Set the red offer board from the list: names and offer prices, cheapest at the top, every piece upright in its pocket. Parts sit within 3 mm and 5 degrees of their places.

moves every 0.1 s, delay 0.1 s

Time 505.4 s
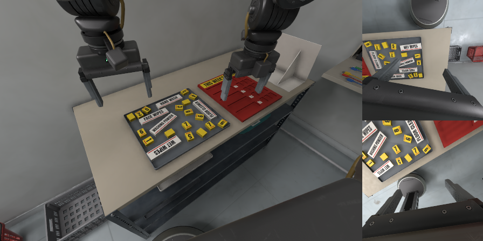C548 R545575344500600500596500528110e601496318 L463564327500600500404500471110e433472268 E483548

hold
R500498500 L500498500
R500493500e500493500 L500493500e500493500
R500486500e500486500 L500486500e500486500
R500480499e500480500 L500480499e500480500
R500475499e500476499 L500475499e500477498
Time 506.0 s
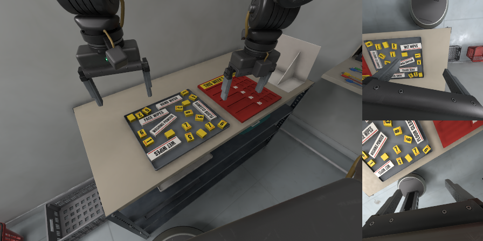C548 R545575344500600500596500528110e601495318 L463564327500600500404500471110e433470267 E483548

R499472500e499475498 L500473499e500476498
R499474500e499476499 L500474500e500477499
R500477500e500478500 L500477500e500478500
R500478500e500478500 L500478501e500478500
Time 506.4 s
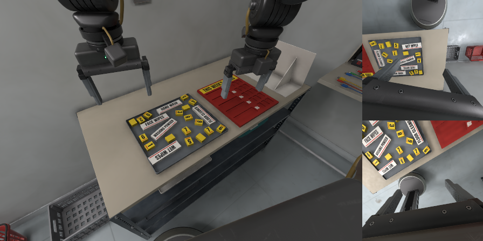C548 R545573344500600500596500528110e601494318 L463563327500600500404500471110e433470267 E483548

R500478500e500478500 L500478500e500477500
R500478499e500477500 L500477500e500477500
R500478499e500478500 L499477499e500477500
R500478500e500478500 L499478500e500478500
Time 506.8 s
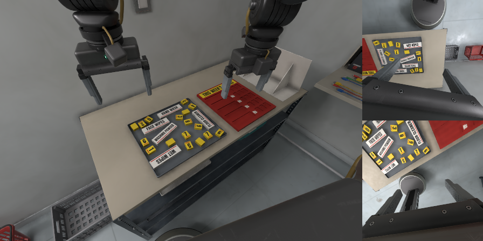C548 R545574344500600500596500528110e601494317 L463563327500600500404500471110e433470267 E483548

R500477500e500478500 L500478500e500478500
R500478500e500478500 L500478500e500478500
R500478500e500478500 L500478500e500478500
R500479500e500478500 L500479500e500478500
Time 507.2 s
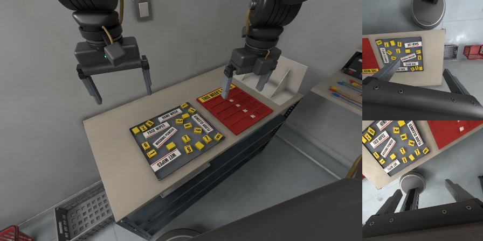C548 R545574344500600500596500528110e601495317 L463563327500600500404500471110e433471267 E483548

R500481500e500480502 L500482500e500479502
R500487500e500484503 L500487499e499482503
R500494500
hold
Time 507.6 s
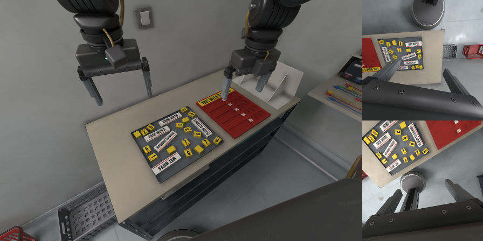C548 R545576344500600500596500528110e601496318 L463565327500600500404500471110e433472268 E483548

hold
hold
hold
B499500499
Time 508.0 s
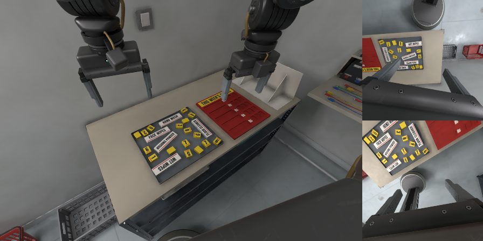C548 R545575344500600500596500528110e601496318 L463564327500600500404500471110e433472268 E483548

L500499500 B495500493
L500499500 B488500480
B479501465
R504498495 L504498496 B470501452
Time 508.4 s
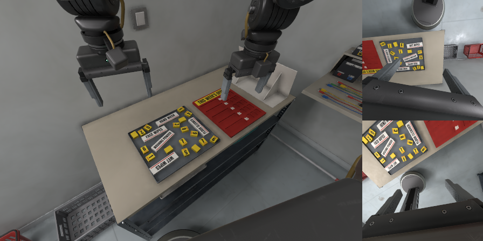C548 R545576344501600499596500528110e602496317 L463565326501600500404500471110e434471266 E483548

R505498494 B463502443
B458502434
R501499497 L501499497 B455503429
B453503426
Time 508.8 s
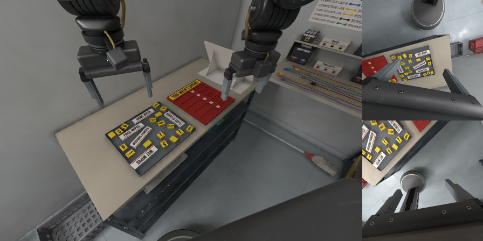C548 R545575344500600500596500528110e600496318 L463564327500600500404500471110e432472268 E483548

R499499499 B454503427
L499499500 B456503431
B460503437
B465502447
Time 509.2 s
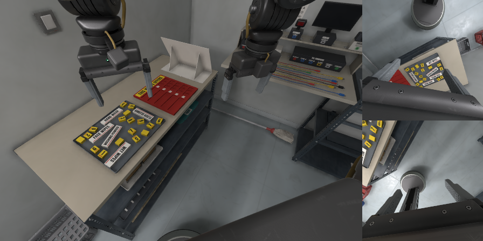C548 R545575344500600500596500528110e598496322 L463564327500600500404500471110e431472269 E483548

L497501501 B472501459
R496500502 B481501472
B490501484
R495501504 L496501503 B500500493
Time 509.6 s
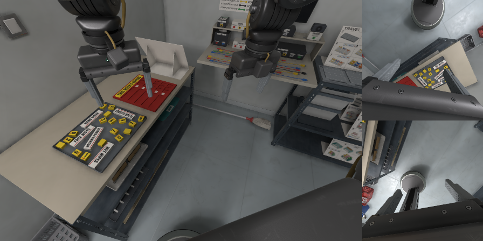C548 R545575344500600500596500528110e601496319 L463564327500600500404500471110e432472269 E483548

B507500490
B513500479
R501501501 B519500468
R504500500 B525500458
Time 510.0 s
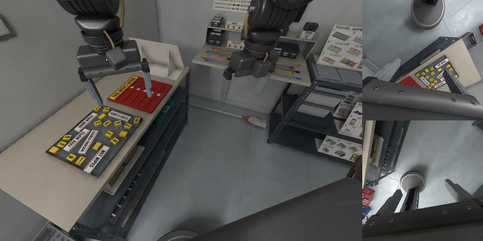C548 R545575344500600500596500528110e601496318 L463564327500600500404500471110e433472268 E483548

L503500501 B531499449
B536498440
R500501502 B541498434
B544498430
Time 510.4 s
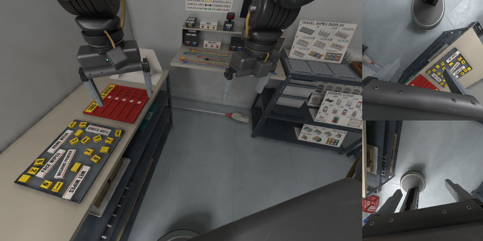C548 R545575344500600500596500528110e600496318 L463564327500600500404500471110e433472264 E483548

L501500501 B546497424
B549496419
B550496419
B551496419
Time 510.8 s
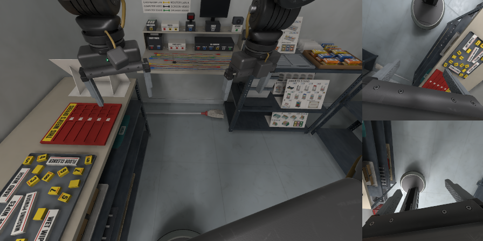C548 R545575344500600500596500528110e601496318 L464564327500600500404500471110e433472268 E483548

B550496420
B548496422
B546496426
B543497432
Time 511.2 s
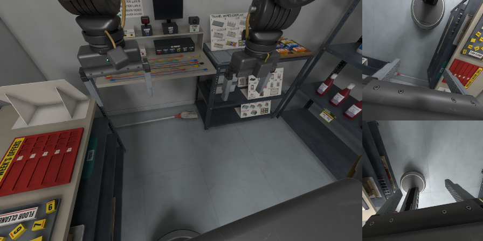C548 R545575344500600500596500528110e602496317 L464564327500600500404500471110e434472267 E483548

B540497439
B536498444
B531498452
B524498462
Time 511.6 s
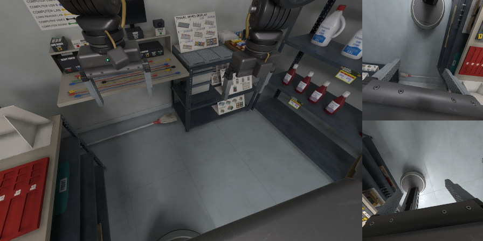C548 R545575344500600500596500528110e601496317 L464564327500600500404500471110e433472267 E483548

L499499497 B519499470
R500499497 B513499482
R499499498 B506499491
R497499499 L498499498 B504499500
